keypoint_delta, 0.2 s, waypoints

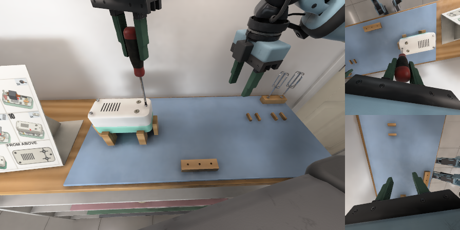R 185 218 306, 0 100 0, 26 0 -97, 52. L -79 121 292, -1 100 0, -92 -1 40, 31. Base. Head -15 48. Camera 426, 0 74 67, 100 0 0

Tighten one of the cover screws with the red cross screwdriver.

R501500500498500500498500500 L500494500512500493488500507 B500500500
